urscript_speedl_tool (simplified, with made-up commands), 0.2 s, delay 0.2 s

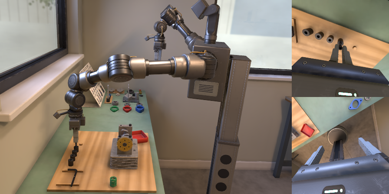R 91 260 1609, 0 100 0, 22 0 98, 110. L -308 590 1122, 0 100 0, -16 0 99, 12. Base. Camera 1533, 2 30 95, 100 -6 0

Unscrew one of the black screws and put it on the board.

right: speedl(in_tool([0.000, 0.000, 0.000, 0.00, 0.00, 0.00]), a=5)
right: rq_move(0)
left: speedl(in_tool([0.002, 0.002, 0.028, 0.00, 0.00, 0.00]), a=5)
left: rq_move(255)
set_base([0.000, 0.000, 0.00])
